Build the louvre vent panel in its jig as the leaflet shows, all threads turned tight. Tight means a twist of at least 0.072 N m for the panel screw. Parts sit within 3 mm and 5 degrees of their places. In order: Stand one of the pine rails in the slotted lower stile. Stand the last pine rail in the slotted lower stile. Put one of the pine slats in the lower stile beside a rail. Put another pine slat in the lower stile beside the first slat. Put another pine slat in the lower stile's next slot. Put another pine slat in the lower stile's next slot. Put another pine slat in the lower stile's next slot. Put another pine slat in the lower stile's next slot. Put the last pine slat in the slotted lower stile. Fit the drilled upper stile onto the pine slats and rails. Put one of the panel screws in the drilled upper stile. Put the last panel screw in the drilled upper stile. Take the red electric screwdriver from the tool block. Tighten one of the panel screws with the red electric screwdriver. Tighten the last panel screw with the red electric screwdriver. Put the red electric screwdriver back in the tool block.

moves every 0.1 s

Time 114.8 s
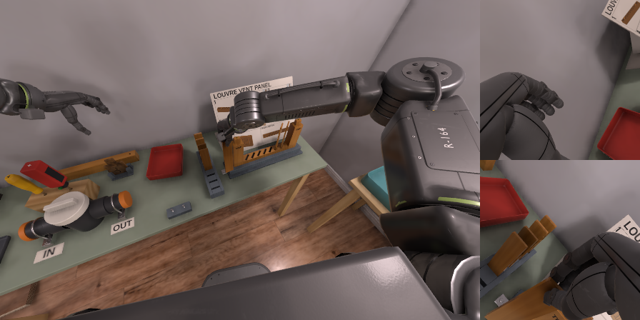C552 R493599344499600499441500581000t514533604i520545605m505544605r492534551l482533546e577539313 L399573341505598517474518405066t512500604i518422606m503421605r489421602l477420590e375562244 E490552

R571494515502478502500e568502467
R569498524502478503500
R565502534502479503500r500501498l500501498
R561506542502480503500
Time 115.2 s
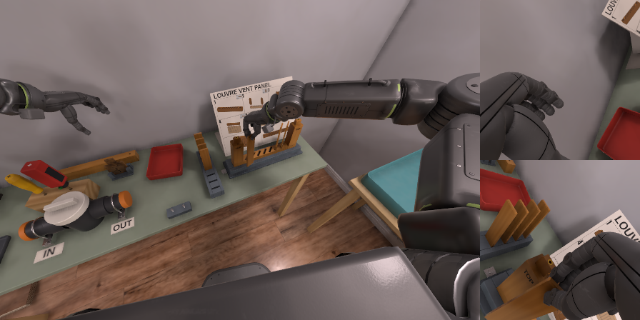C552 R514599352496600500424497564000t514533604i520545605m505544605r492534549l482534544e597540303 L399573341505598517474518405066t512500604i518422606m503421605r489421602l477420590e374562244 E490552

R557509547502481502500
R553510550503482502500
R549511548503483502500m498479485r499501499l500501500
R544510543503485502500
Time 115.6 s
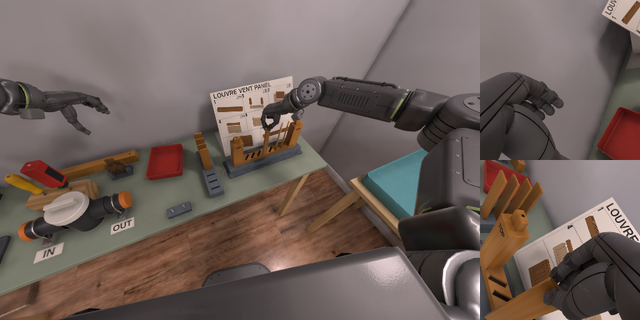C552 R530602368494600501413494549000t514533604i520545605m505544605r492535547l482535543e601547301 L399573341505598517474518405066t512500604i518422606m503421605r489421602l477420590e374562244 E490552

R535508535502487502500
R526506525502490501500
R516503515
R508501507501497500500
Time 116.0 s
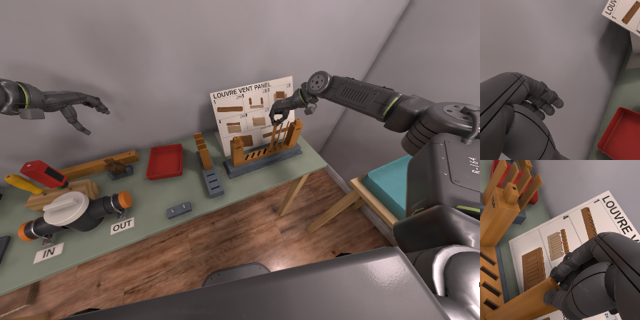C552 R538604376492600502408492539000t514533604i520545605m505544605r491536547l482535543e599552303 L399573340505598517474517405066t512500604i518422606m503421605r489421602l477420590e374562244 E490552

Rt504539474m498478485r500501500
hold
hold
hold
R500501498503495500500
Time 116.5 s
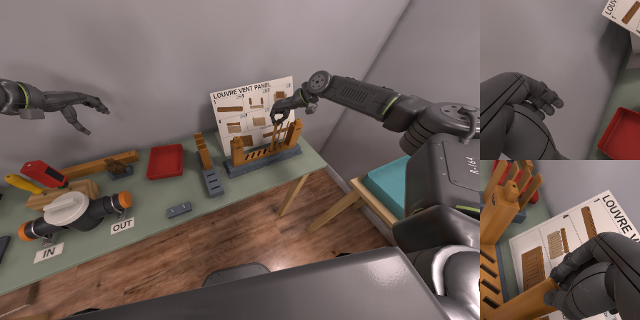C552 R539604376493600502408492539000t514533604i520545605m505544605r491536547l482535543e598553303 L399573341505598517474517405066t512500604i518422606m503421605r489421602l477420590e374562244 E490552

R500503498505491500500
R500506498505491500500
R500509498504494500500
R500511498e498503501
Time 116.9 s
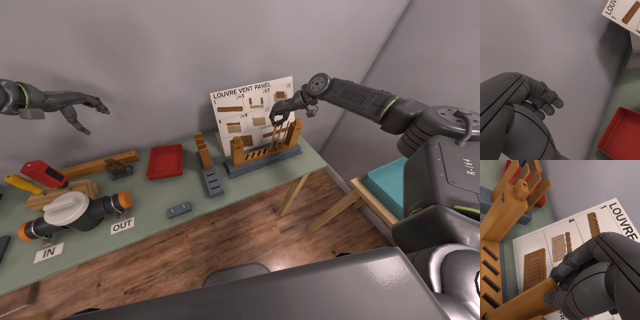C552 R538606376492599506405491530000t514533604i520545605m505544605r491536547l482535543e598555303 L399573341505598517474517405066t512500604i518422606m503421605r489421602l477420590e374562244 E490552

R500513498
R500515498
R500516498
R501511499
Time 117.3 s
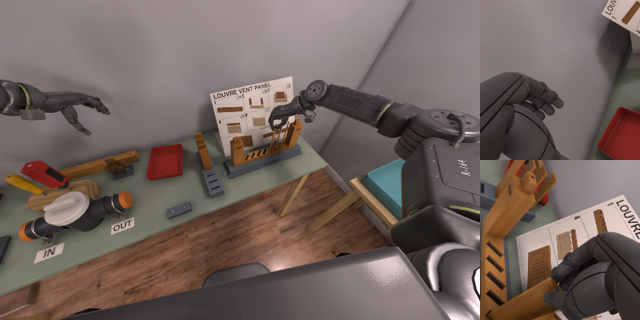C552 R538611376492599507405490530000t514533604i520545605m505544605r491536547l482535543e598556303 L399573341505598517474518405066t512500604i518422606m503421605r489421602l477420590e374562244 E490552

R501506499
R501502499
Rt503538474m498478484
hold
hold
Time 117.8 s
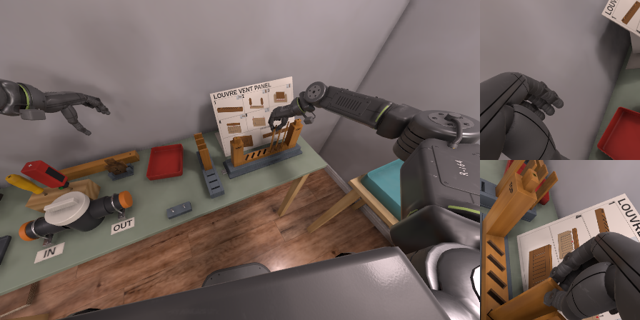C552 R538612376492599507405490530000t513533604i520545605m505544605r491536547l482535543e598557304 L399573341505598517474518405066t512500604i518422606m503421605r489421602l477420590e375562244 E490552

Rt501522490i497488495m499488493
R501500499t501500500i500499500m500499500
Rt500499500i500501500m500501500
Rt500499500i500501500m500501500
Rt500499499i500502499m500502499
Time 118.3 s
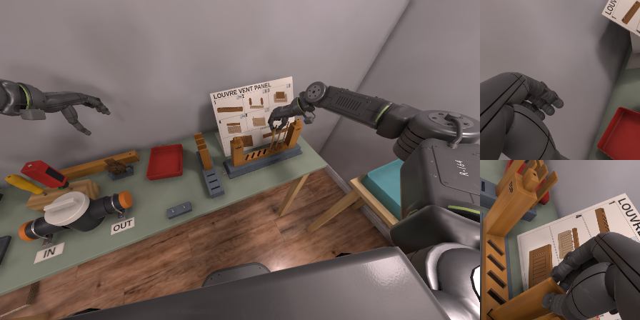C552 R538612376492599507405490530004t514530604i520547606m505546605r491536547l482535543e598557304 L399573341505598517474517405066t512500604i518422606m503421605r489421602l477420590e374562244 E490552

Rt500498499i500503499m500503499
Rt499496500i500506500m500507500r500498502l500498502
Ri500505500m500505500r500499502l500499502
Rt499498501i500502501r500498505l500498504
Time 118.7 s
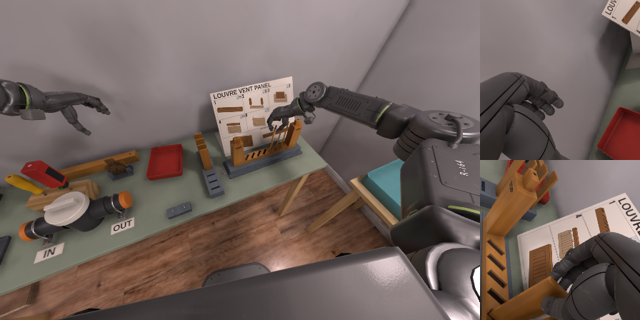C552 R538612376492599507405490530013t513526604i520552605m505552605r491535549l481534545e598557303 L399573341505598517474518405066t512500604i518422606m503421605r489421602l477420590e374562244 E490552

Rm500501500r500500504l500500503
R500493499r500499503
R499484497r500500502l501500501
R496475489500502500500r500500502l501500501
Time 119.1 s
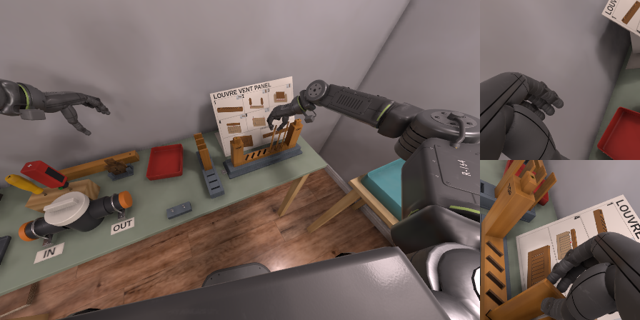C552 R538610376492599507405491530013t513526605i520552606m505552605r491534553l482534548e598556303 L399573340505598517474517405066t512500604i518422606m503421605r489421602l477420590e374562244 E490552

R491470475499504500500r500500502l500500501
R484469460499508500500l500500501
R476472448499511499500r500500501l500500501e523474479
R466477444498514499500r500500501
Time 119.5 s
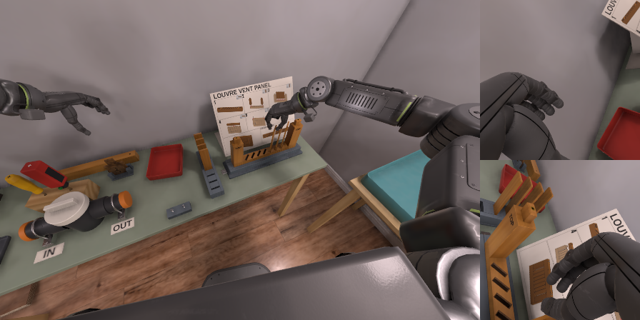C552 R533600364494600507408492538013t513526605i520552606m505552605r492534555l482534549e604550298 L399573340505598517474517405066t512500604i518422606m503421605r489421602l477420590e374562244 E490552

R454483447497517499500
R443489455496520499500
R435494463496523499500
R431497470497524500500
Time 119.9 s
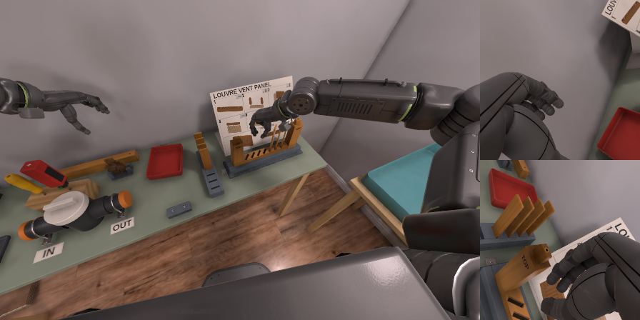C552 R515597351498600504418496557013t513526605i520552606m505552605r492534555l482534549e602542300 L399573341505598517474517405066t512500604i518422606m503421605r489421602l477420590e374562244 E490552

R429498473497525500500
R428499475497525500500e436489536
R427500476497526499500e427491535
R428504482498525499500e420495531
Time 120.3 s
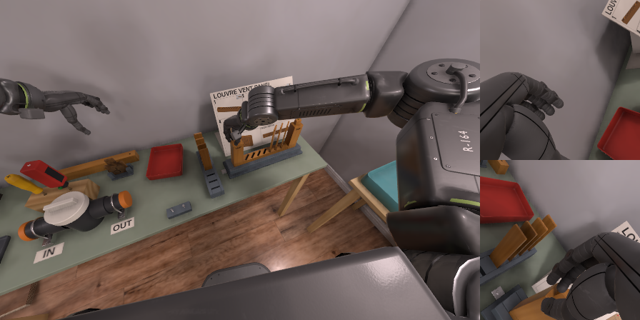C552 R493597343500600501436500577013t513526605i520552606m505552605r492534555l482534549e584538311 L399573341505598517474517405066t512500604i518422606m503421605r489421602l477420590e375562244 E490552

R430512493498524499500e418502525
R435520506498522500500
R444529519498518500500
R456532525499514500500
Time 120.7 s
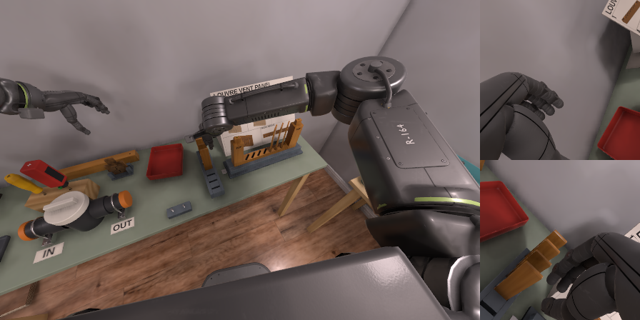C552 R473604346502600498455503589013t513526605i520552606m505552605r492534555l482534549e560540318 L399573341505598517474517405066t512500604i518422606m503421605r489421602l477420590e375562244 E490552

R468531525499510500500
R480528519
R490525511
R497524505501502501500
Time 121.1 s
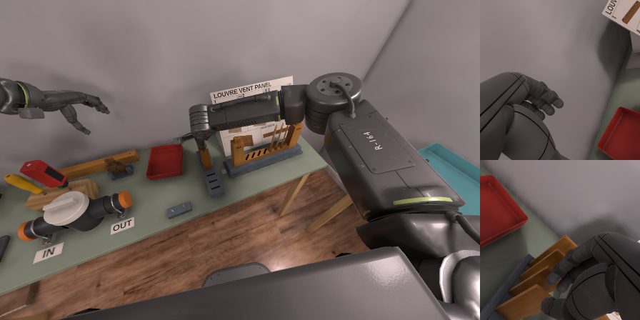C552 R466613351502600497462504592013t513526605i520552606m505552605r492534555l482534549e548547319 L399573340505598517474518405066t512500604i518422606m503421605r489421602l477420590e375562244 E490552

R501522502e494511500
R501518500e495509500
R501511499500500500500
hold
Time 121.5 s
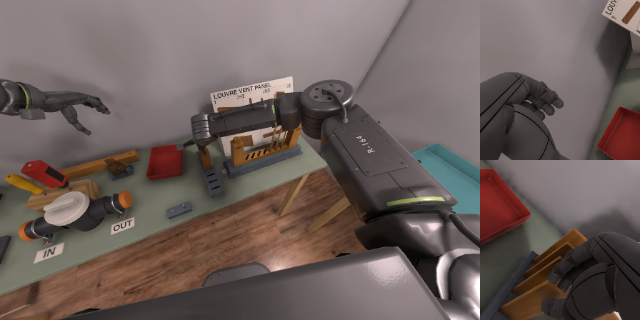C552 R466618352501600498462503593012t513526605i520552606m505550604r492534555l482534549e546550319 L399573341505598517474518405066t512500604i518422606m503421605r489421602l477420590e375562244 E490552

Rm500502501
hold
Rm500503502
Rm500504502
R502500500m500505502
hold
Rt500505500i500494500m500496501l501499501
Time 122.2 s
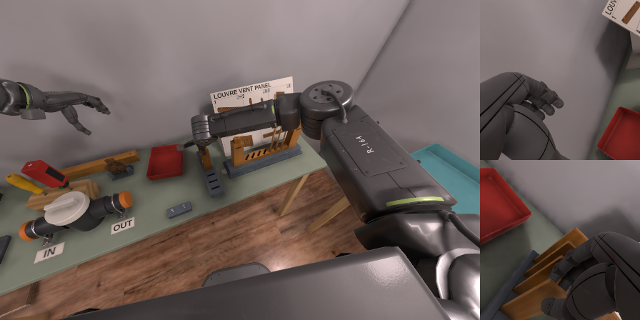C552 R466619352501600498462503593012t513526605i520552606m505550605r492534555l482534549e546551319 L399573341505598517474518405066t512500604i518422606m503421605r489421602l477420590e375562244 E490552

R502500501m500496500
R502501501499500500500t500505500i500493500m500495500
R502500500t500505500i500494499m500494499
Rt501509497i499495498m500496498
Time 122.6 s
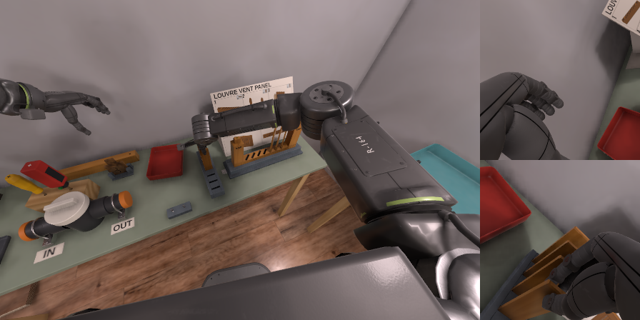C552 R466619352501600497462503593003t513529605i520545606m505545606r492534555l482533550e546551319 L399573341505598517474518405066t512500604i518422606m503421605r489421602l477420590e375562244 E490552

Rt503526487i497487494m499489493r500500498l500500498
R501494499t506540474i495481489m498483488
R501484499t507541470i494478487m499480486r500500497
R502472499t507541471i493478487m499480486l501500498
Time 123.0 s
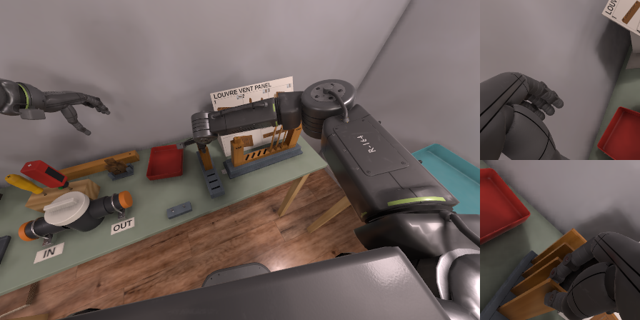C552 R466617352501600497462503592000t513533604i520545605m505545605r492534553l482533548e546550318 L399573340505598517474518405066t512500604i518422606m503421605r489421602l477420590e375562244 E490552

R503462498i494477487r500500498
R508458492500498500500r500500498l501501498
R517459481500495500500r500500498l500500498e524473498
R530463472501492500500
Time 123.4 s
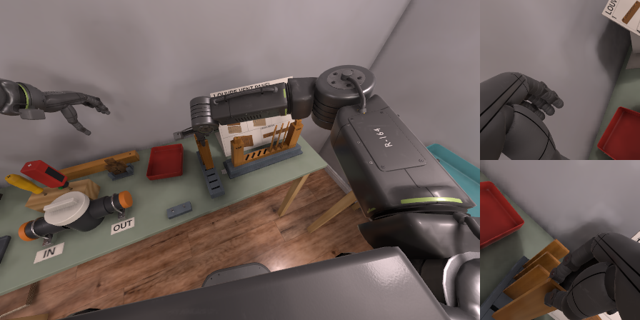C552 R469604349501600497460503591000t513533604i520545605m505545605r492534551l483533546e551544318 L399573340505598517474518405066t512500604i518422606m503421605r489421602l477420590e375562244 E490552

R542469467501488501500r500500498l500500498
R553476472502485502500
R561484484502481502500
R565490498502478502500r500501498l500501499e576498479
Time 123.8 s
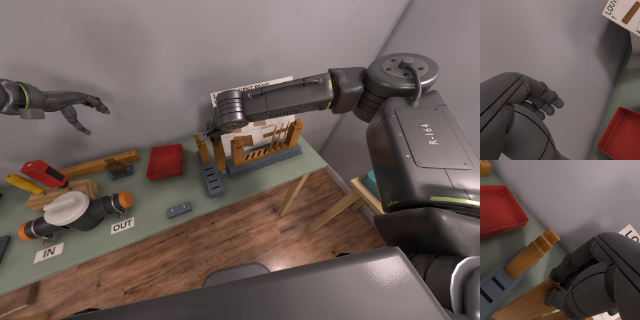C552 R484597342500600500445500584000t513533604i520545605m505545605r492534549l482533544e569538316 L399573341505598517474518405066t512500604i518422606m503421605r489421602l477420590e375562244 E490552

R567495509502476502500e573502474
R568498516502476502500e568504470
R568500520502476502500
R566501524503476502500
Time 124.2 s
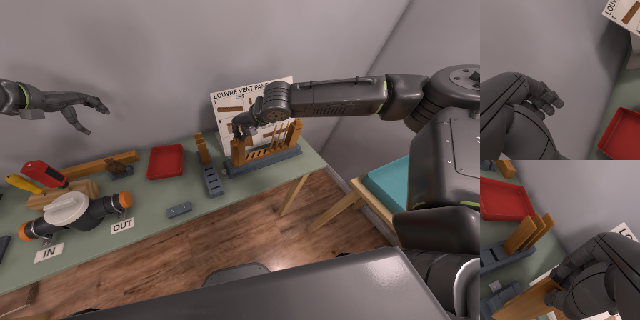C552 R505596347498600502425497566000t513533604i520545605m505545605r492535548l482534543e591539307 L399573341505598517474518405066t512500604i518422606m503421605r489421602l477420590e375562244 E490552

R564504530503477502500
R559508536503478502500
R553511543503480502500
R544514546503482502500
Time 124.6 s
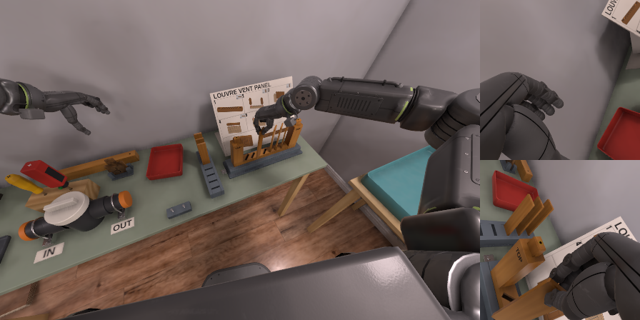C552 R523599359495600503412494547000t513533604i520545605m505545605r492535548l482534543e602544300 L399573341505598517474518405066t512500604i518422606m503421605r489421602l477420590e374562244 E490552

R534515545503485502500
R525514540502488502500
R517512532502492501500
R510508522
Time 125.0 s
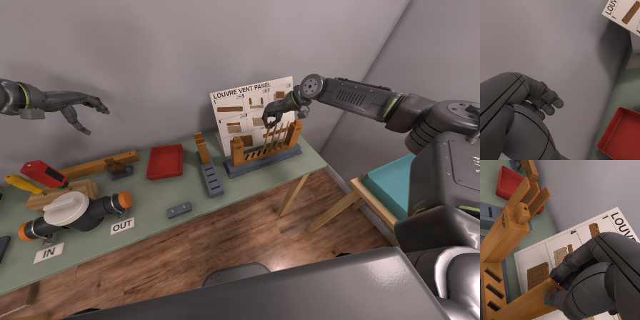C552 R531603371492600504407492536000t513533604i520545605m505545605r492535548l482534543e599551302 L399573341505598517474517405066t512500604i518422606m503421605r489421602l477420590e374562244 E490552

R505504511501497500500
R502501504
hold
hold
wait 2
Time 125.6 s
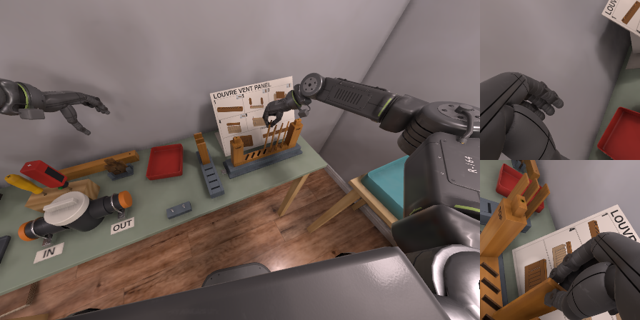C552 R531604373492600504406491534000t513533604i520545605m505545605r492535548l482534543e597553304 L399573341505598517474518405066t512500604i518422606m503421605r489421602l477420590e374562244 E490552

R500502499499503498500
R499504499497505497500
R499508499497505497500e495495504
R500510498
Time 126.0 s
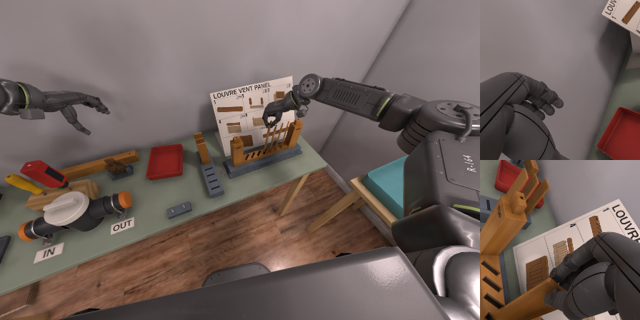C552 R531605373495600502408494538000t513533604i520545605m505545605r492535548l482534543e597552304 L399573341505598517474518405066t512500604i518422606m503421605r489421602l477420590e374562244 E490552

R500512498
R500513499
R500515499
R501515499
